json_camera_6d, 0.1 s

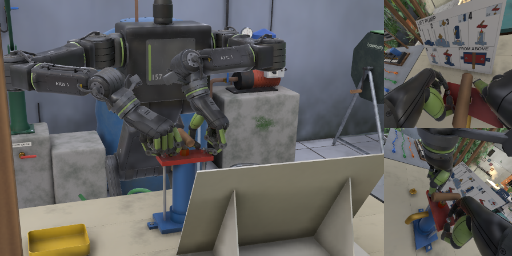R -64 71 1196, 17 92 35, 91 -1 -42, 7, tips 17 31 106, 18 63 108, 6 44 63, -10 43 56, -22 42 51. L 29 61 1228, -21 95 24, -86 -30 42, 10, tips 18 -29 106, 18 -62 108, 6 -45 63, -10 -43 55, -22 -42 50. Base. Camera 612, 1 -95 -30
{"right": {"position": [-0.064, 0.071, 1.196], "rotation": [0.385, -0.393, 0.835, 0.906, -0.010, -0.423], "gripper": 0.007, "thumb": [0.017, 0.031, 0.106], "index": [0.018, 0.063, 0.108], "middle": [0.006, 0.044, 0.063], "ring": [-0.010, 0.043, 0.056], "little": [-0.022, 0.042, 0.051]}, "left": {"position": [0.029, 0.061, 1.228], "rotation": [-0.471, 0.121, -0.874, -0.858, -0.296, 0.421], "gripper": 0.010, "thumb": [0.018, -0.029, 0.106], "index": [0.018, -0.062, 0.108], "middle": [0.006, -0.045, 0.063], "ring": [-0.010, -0.043, 0.055], "little": [-0.022, -0.042, 0.050]}, "base": [0.000, 0.000, 0.000]}

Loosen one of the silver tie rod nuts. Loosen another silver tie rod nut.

{"right": {"position": [-0.065, 0.073, 1.197], "rotation": [0.532, -0.392, 0.750, 0.829, 0.060, -0.557], "gripper": 0.011, "thumb": [0.017, 0.027, 0.106], "index": [0.017, 0.063, 0.108], "middle": [0.006, 0.044, 0.063], "ring": [-0.010, 0.043, 0.056], "little": [-0.021, 0.041, 0.051]}, "left": {"position": [0.030, 0.061, 1.227], "rotation": [-0.814, -0.029, -0.580, -0.542, -0.318, 0.778], "gripper": 0.011, "thumb": [0.018, -0.029, 0.106], "index": [0.017, -0.064, 0.108], "middle": [0.006, -0.045, 0.069], "ring": [-0.010, -0.041, 0.061], "little": [-0.021, -0.040, 0.053]}, "base": [0.000, 0.000, 0.000]}
